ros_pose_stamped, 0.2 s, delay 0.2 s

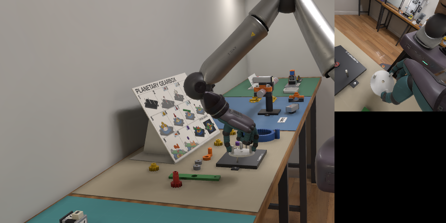R 384 23 102, 9 -19 -98, -91 -41 0, 37, tips 15 11 124, 15 81 125, 6 45 62, -10 43 56, -22 41 51. Camera -91 1127 467, 54 -82 -20, -84 -53 -8
pose: {position: {x: 0.3838, y: 0.0227, z: 0.1022}, orientation: {x: 0.835, y: -0.539, z: 0.090, w: 0.059}}
gripper: {position: 0.0370}
thumb: {thumb_x: 0.0152, thumb_y: 0.0109, thumb_z: 0.1243}
index: {index_x: 0.0153, index_y: 0.0805, index_z: 0.1254}
middle: {middle_x: 0.0060, middle_y: 0.0453, middle_z: 0.0623}
ring: {ring_x: -0.0100, ring_y: 0.0429, ring_z: 0.0560}
little: {little_x: -0.0217, little_y: 0.0414, little_z: 0.0510}

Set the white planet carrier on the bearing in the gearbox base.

pose: {position: {x: 0.4325, y: -0.0850, z: 0.1201}, orientation: {x: 0.771, y: -0.625, z: 0.096, w: 0.074}}
gripper: {position: 0.0220}
thumb: {thumb_x: 0.0159, thumb_y: 0.0222, thumb_z: 0.1234}
index: {index_x: 0.0158, index_y: 0.0706, index_z: 0.1242}
middle: {middle_x: 0.0060, middle_y: 0.0445, middle_z: 0.0628}
ring: {ring_x: -0.0101, ring_y: 0.0431, ring_z: 0.0558}
little: {little_x: -0.0210, little_y: 0.0405, little_z: 0.0516}
